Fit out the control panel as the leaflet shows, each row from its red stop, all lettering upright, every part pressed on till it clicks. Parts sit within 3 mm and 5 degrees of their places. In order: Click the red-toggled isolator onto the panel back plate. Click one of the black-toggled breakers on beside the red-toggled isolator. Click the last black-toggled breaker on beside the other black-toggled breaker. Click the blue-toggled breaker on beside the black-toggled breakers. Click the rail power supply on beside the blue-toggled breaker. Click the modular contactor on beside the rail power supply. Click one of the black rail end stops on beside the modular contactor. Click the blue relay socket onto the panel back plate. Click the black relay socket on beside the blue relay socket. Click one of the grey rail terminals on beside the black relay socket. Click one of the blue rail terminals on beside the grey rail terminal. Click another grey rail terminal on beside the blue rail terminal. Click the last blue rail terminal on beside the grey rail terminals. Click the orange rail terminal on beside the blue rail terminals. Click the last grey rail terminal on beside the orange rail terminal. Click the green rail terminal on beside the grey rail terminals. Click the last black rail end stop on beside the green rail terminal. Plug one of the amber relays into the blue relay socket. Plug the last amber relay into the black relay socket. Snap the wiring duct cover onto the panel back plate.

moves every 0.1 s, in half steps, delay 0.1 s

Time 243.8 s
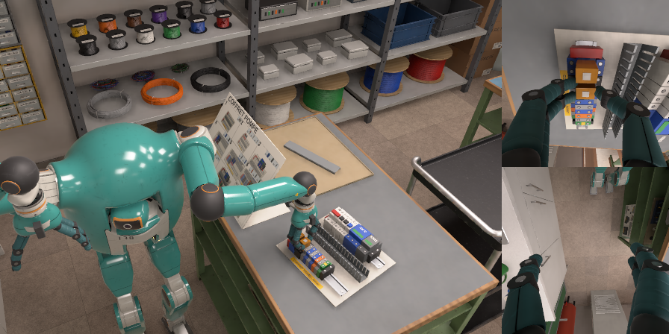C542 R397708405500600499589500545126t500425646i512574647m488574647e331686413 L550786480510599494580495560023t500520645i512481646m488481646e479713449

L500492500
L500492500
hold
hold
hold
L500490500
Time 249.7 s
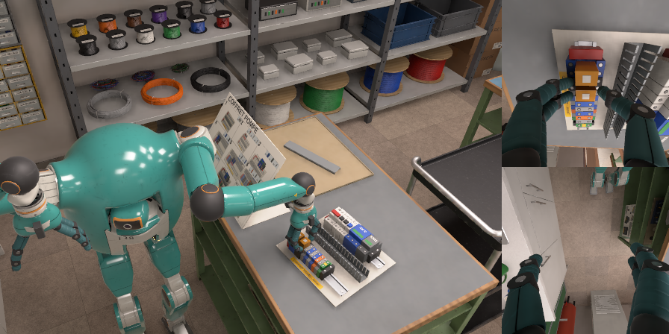C542 R397708405500600499589500545126t500425646i512574647m488574647e331686413 L550788480511599493581495558036t500527645i512475646m488474646e479713449

hold
hold
L500496500
L500488500
L504474505t500506500i500494500m500494500
L513452521501498502500t500507500i500493500m500493500
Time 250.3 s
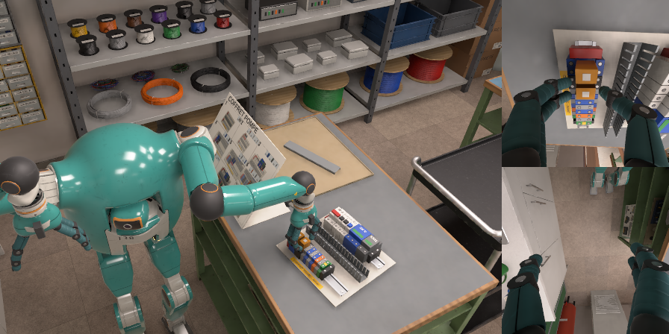C542 R397708405500600499589500545126t500425646i512574647m488574647e331686413 L550786480511599493581495558040t500529645i512472646m488472646e479713449

L529438543
L548456577501496502500
L564482605503492503500
L566504617503492503500e614496551
L558516620503492503500e608498559
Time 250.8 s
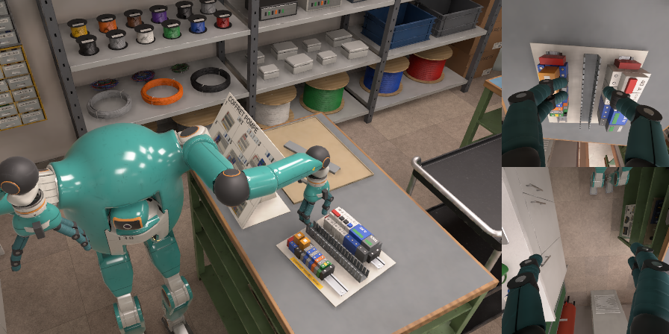C542 R397708405501600500589500545126t500425646i512574647m488574647e331686413 L562776499509599495579496562053t500535645i512465646m488465646e494706456

L548520621503492503500
L542518621503494503500
L534520622503494501500
L527520622503492501500
L520520624503492503500
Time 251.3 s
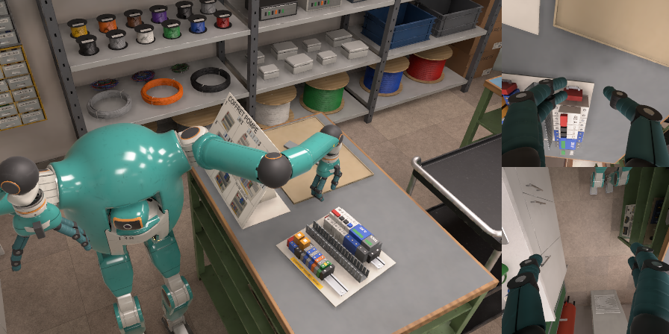C542 R397708405501600499589500545126t500425646i512574647m488574647e331686413 L572780529506600497575497566053t500536645i512465646m488465646e521708474

L514518626503492503500
L506518627503492503500
L500520626503492503500
L492520629503492501500
L485518627503492501500
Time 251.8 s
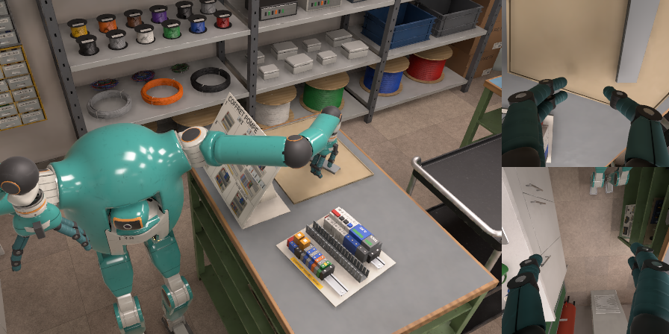C542 R397708405501600500589500545126t500425646i512574647m488574647e331686413 L574786568502600500569499572053t500536645i512465646m488465646e538713500

L480518618501494504500
L478518606501494504500
L481518584503496501500
L486516559
L492512532502498499500
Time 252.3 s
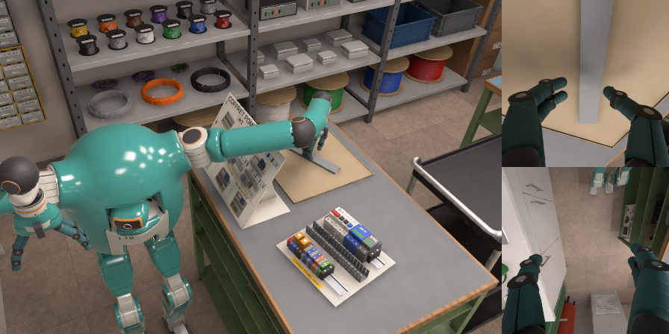C542 R397708405501600499589500545126t500425646i512574647m488574647e331686413 L569791596500600501566500575053t500536645i512465646m488465646e543715525

L494508515
L499508503
L500508500
L500506500
hold
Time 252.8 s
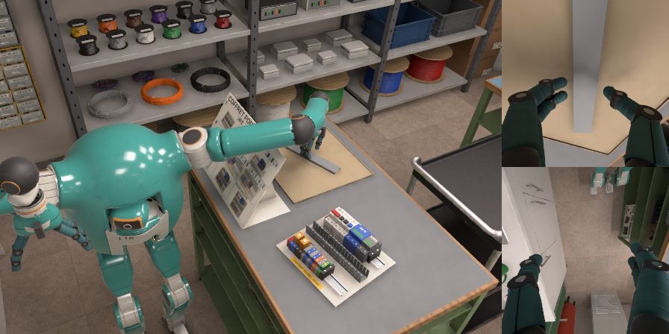C542 R397708405500600500589500545126t500425646i512574647m488574647e331686413 L568793599500600501565499576053t500536645i512465646m488465646e544716530

hold
hold
L500504500
L500510500
L500516500
L500520500
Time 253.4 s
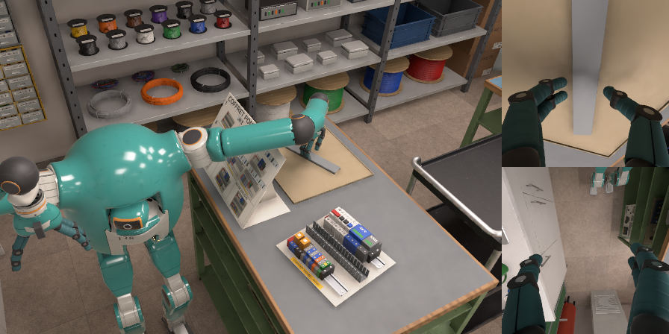C542 R397708405500600499589500545126t500425646i512574647m488574647e331686413 L568795599500600501565499576053t500536645i512465646m488465646e544716530

L500518500
L500514500t500496500i500504500m500504500
L500508500m500505500
L500504500t500496500i500504500
Lt500496500i500504500m500505500
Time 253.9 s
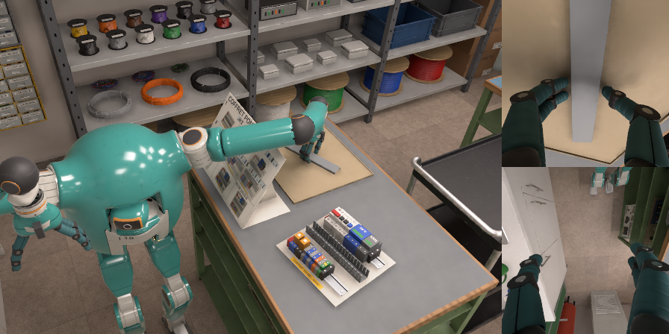C542 R397708405501600499589500545126t500425646i512574647m488574647e331686413 L568798599500600501565499576049t500533645i512468646m488467646e544717531

Lt500496500i500504500m500505500
Lt500496500i500504500
Lt500496500i500504500m500505500
Lt500501500i500499500m500505500
hold
Lt500495499i500503499
Lt500484496i500511498m500510498
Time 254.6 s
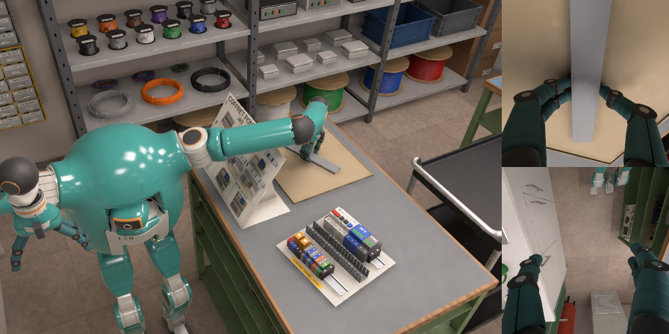C542 R397708405501600500589500545126t500425646i512574647m488574647e331686413 L568798599500600501565499576041t500530645i512471646m488472646e544717531

Lt500475492i500519495m500518495
L502492499t500475491i500520495m500521494
L501480491i500521494m500522493
L502462461500502500500t500475490
L503448427500504500500
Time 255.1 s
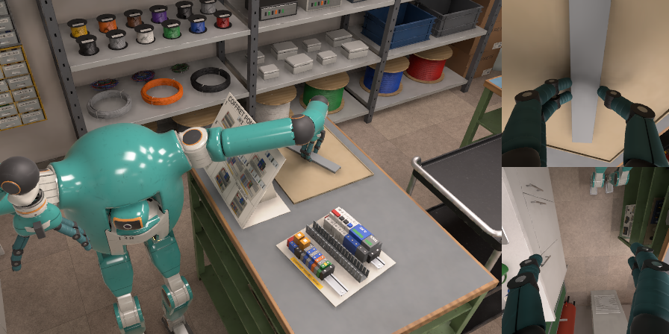C542 R397708405500600499589500545126t500425646i512574647m488574647e331686413 L568797599500600501565499576036t500526645i512473646m488473646e544716530

L508450396500506500500
L508460377500506500500
L508466371500506500500
L506468372498506501500
L506470372498508501500
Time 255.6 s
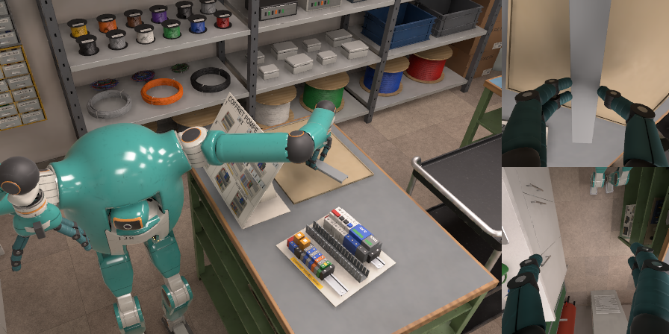C542 R397708405500600499589500545126t500425646i512574647m488574647e331686413 L570785570501600502569498573036t500526645i512473646m488473646e539713502

L508470371498508501500
L507470369498506501500
L507470369500506500500
L508470371500508500500
L508470371498508501500
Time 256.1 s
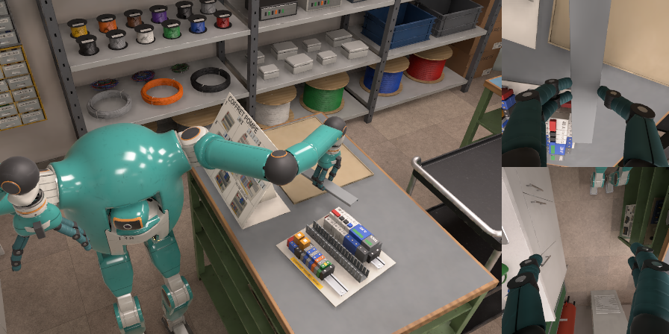C542 R397708405500600499589500545126t500425646i512574647m488574647e331686413 L573776535501600501573498568036t500526645i512473646m488473646e524709477

L508470371498508501500
L506472372498506501500
L505478370498506501500
L507490374500508500500
L507526393500506500500
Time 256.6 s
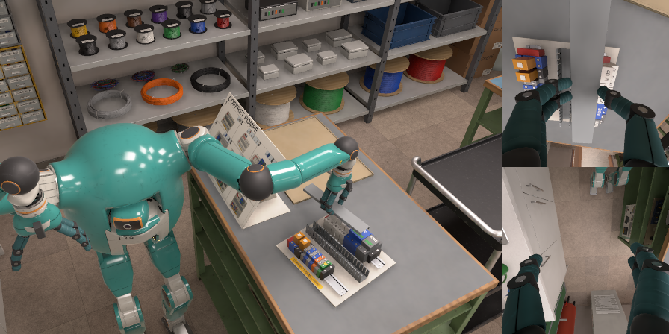C542 R397708405500600499589500545126t500425646i512574647m488574647e331686413 L575769499501600501578499563036t500526645i512473646m488473646e509709463

L506560416497504499500
L505570450
L502560480498502501500
L501540496
L499520498
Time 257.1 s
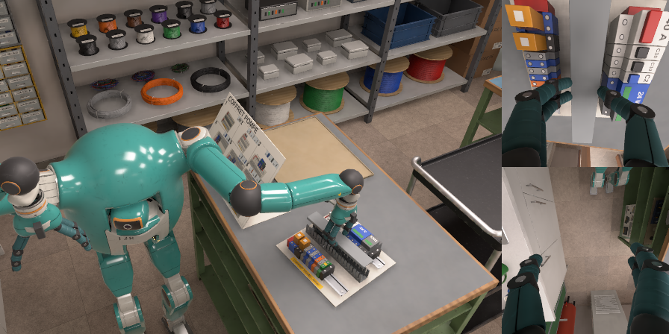C542 R397708405500600499589500545126t500425646i512574647m488574647e331686413 L577782480501600500580499560036t500526645i512473646m488473646e504718457

L500510500
L501508502
L501506502
L500502500
hold
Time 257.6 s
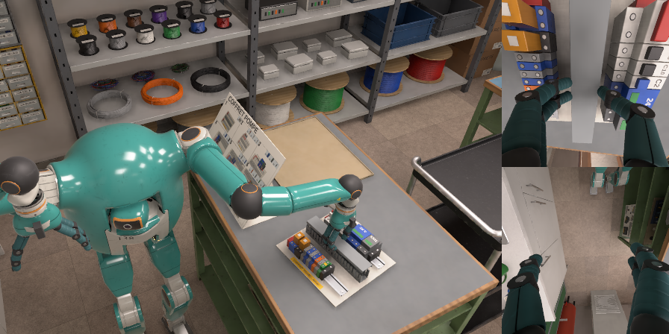C542 R397708405500600499589500545126t500425646i512574647m488574647e331686413 L577786480501600500580499560036t500526645i512473646m488473646e505720457

hold
L500502500502500499500
L500506500503500501500
L500510500
L501514502501500502500
L500514500e503502501
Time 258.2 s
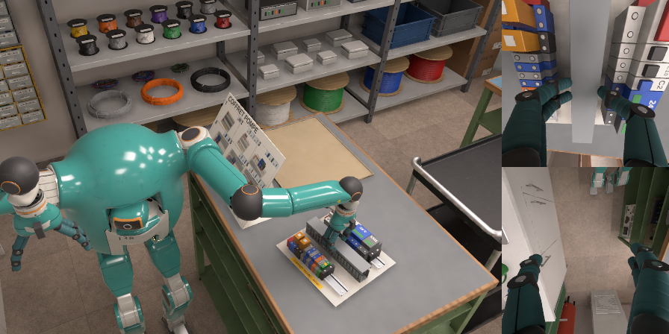C542 R397708405500600499589500545126t500425646i512574647m488574647e331686413 L577787480501600501580499560036t500526645i512473646m488473646e505721457

L500512500
L500508500
L500508500
hold
hold
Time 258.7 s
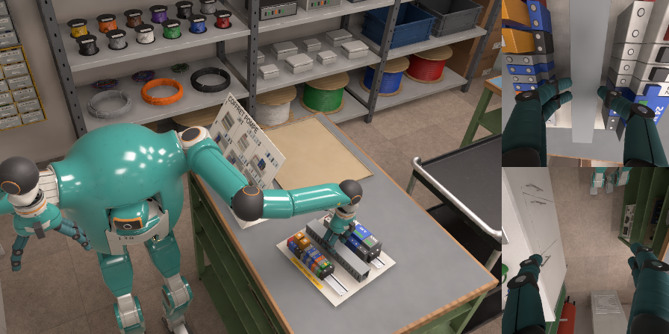C542 R397708405500600499589500545126t500425646i512574647m488574647e331686413 L577790480500600501580499560036t500526645i512473646m488473646e505722457

hold
L497498499t500487496i500511497m500511497
Lt500499500i500501500m500501500
L497498499t500501500i500499500m500499500
L497496499t500502500i500497500m500497500
L498490501t500503500i500496500m500496500
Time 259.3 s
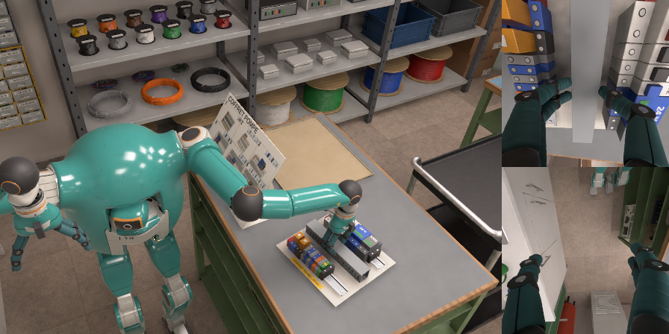C542 R397708405500600499589500545126t500425646i512574647m488574647e331686413 L576790480500600501580499560039t500529645i512472646m488472647e505722457

L500484500t500500501i500504500m500504500
L500484500t500500501i500511500m500512500
L502486499t500499500m500512500
L503492501t500500499i500511500m500511500
Lt500487497i500505498m500505498
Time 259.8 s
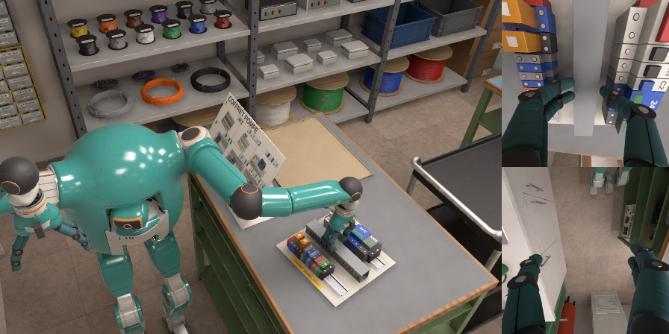C542 R397708405500600499589500545126t500425646i512574647m488574647e331686413 L576787480500600501580499560037t500530646i512476646m488477647e505720457

Lt500496500i500502500m500503500
Lt500489500i500502500
L502502499t500497499i500504499m500504499
Lt500486495i500513496m500513496
L500504500t500496501i500501501m500500501
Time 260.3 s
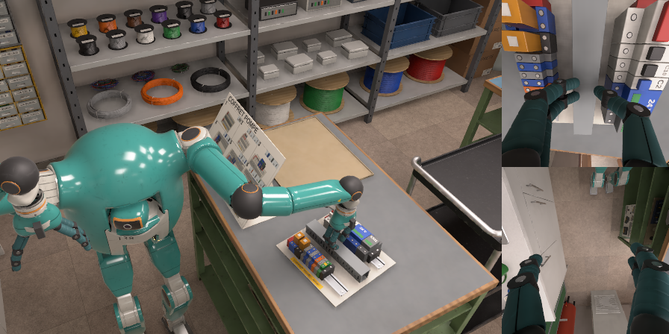C542 R397708405500600499589500545126t500425646i512574647m488574647e331686413 L577786480500600501580499560019t500520645i512484646m488485646e505720457

L500506500t500495499i500502500m500502499
L500506500t500504503i500494503m500494502
L500508500t500502501i500496501m500496501
L500512500
L500516500t500500501
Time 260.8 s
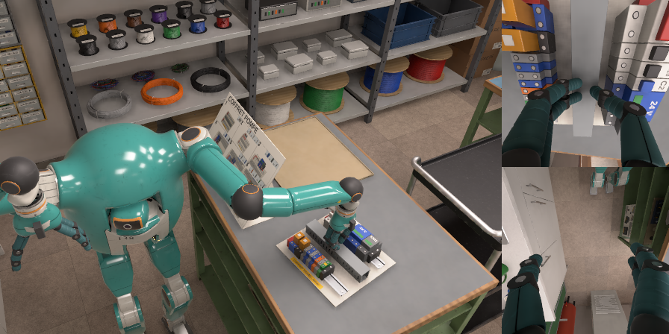C542 R397708405500600499589500545126t500425646i512574647m488574647e331686413 L577788480500600501580499560012t500516645i512487646m488487646e505721457

L500520500
L500524500
L500526500t500501501m500498501
L500526500i500498501
Li500498502
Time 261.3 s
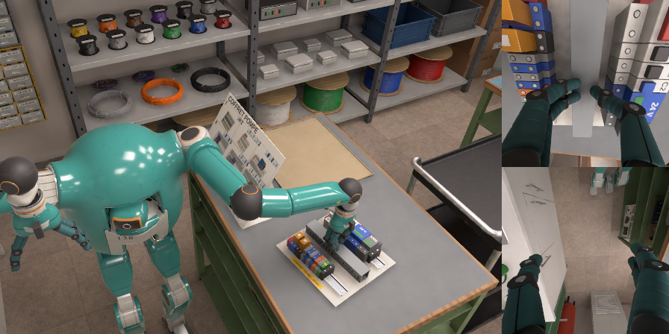C542 R397708405501600500589500545126t500425646i512574647m488574647e331686413 L577788480501600501580498560013t500515645i512486646m488486646e505722457

Lt500505502i500494502m500494502
L498516501t500506502m500493502
L498508501t500507502i500493502m500492502
L498500501t500508502i500492502
L498494501t500508502i500492502m500492502
L500494500i500494501m500494501
Lt500499499i500499500m500499500
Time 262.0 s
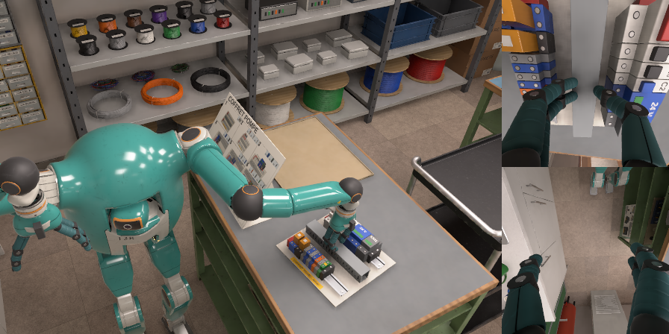C542 R397708405500600500589500545126t500425646i512574647m488574647e331686413 L577788480500600501580499560025t500522646i512480647m488480647e505721457

Lt500497499i500503499m500503499
Li500504499
L500498500m500503499
L500490500
L497476499m500501500
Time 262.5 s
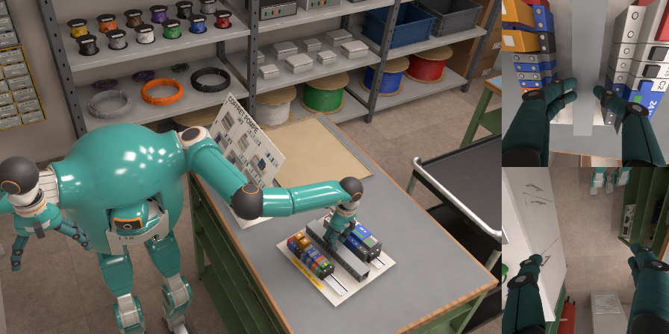C542 R397708405501600499589500545126t500425646i512574647m488574647e331686413 L577787480500600501580499560023t500520646i512481647m488480647e505721457

L489446491
L472422480t500504500i500496500m500496500
L444422459t500512500i500487500m500487500
L418438443t500520500i500479500m500479500
L403458431t500525500i500474500m500474500e398472471
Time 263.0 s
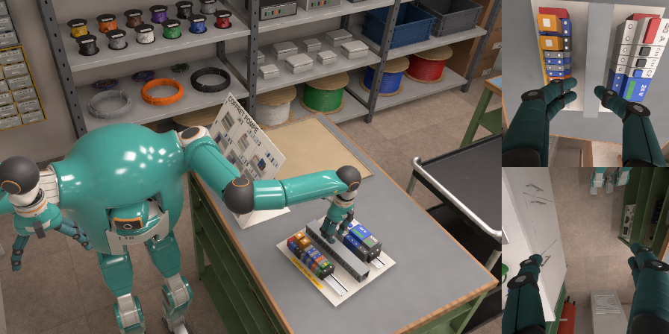C542 R397708405500600499589500545126t500425646i512574647m488574647e331686413 L570772475500600501580499560030t500524646i512477647m488477647e497713455

L400474426t500524500i500476500m500476500
L403482429
L412486436
L431488449
L450492462
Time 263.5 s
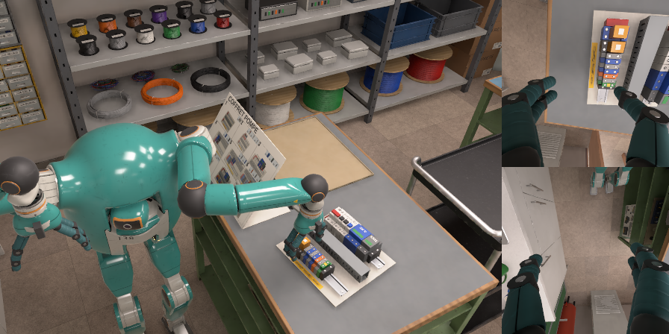C542 R397708405500600500589500545126t500425646i512574647m488574647e331686413 L545764456501600501580499560088t500553646i512448647m488448647e469710448

L469496477
L484498489
hold
L499500498
hold
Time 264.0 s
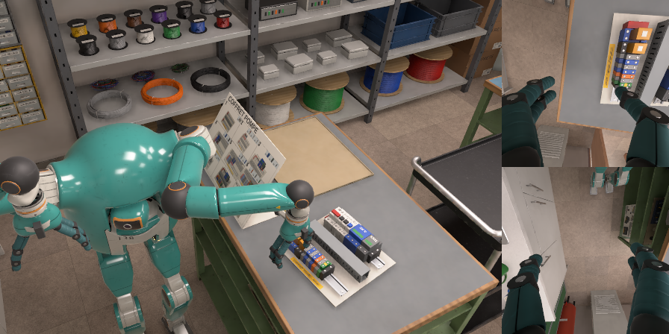C542 R397708405500600499589500545126t500425646i512574647m488574647e331686413 L537763450501600501580499560090t500554646i512447647m488447647e461711448

hold
hold
hold
hold
hold
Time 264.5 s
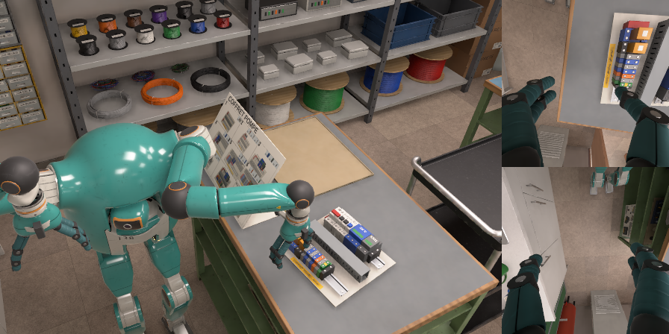C542 R397708405500600499589500545126t500425646i512574647m488574647e331686413 L537763450500600501580499560090t500554646i512447647m488447647e462710448

hold
hold
hold
hold
hold
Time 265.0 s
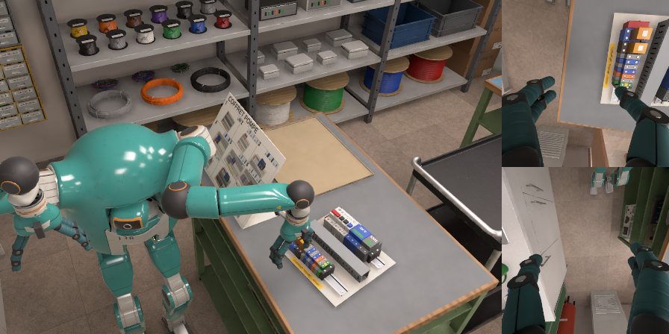C542 R397708405500600499589500545126t500425646i512574647m488574647e331686413 L537763450500600501580499560090t500554646i512447647m488447647e462711448

done
